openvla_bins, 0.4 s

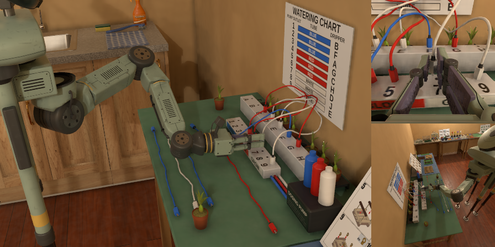R 229 49 1347, 99 -7 14, 16 42 -89, 12. Base. Camera 720, -6 -90 -44

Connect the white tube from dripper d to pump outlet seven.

129 136 133 128 128 128 15 128 128 128
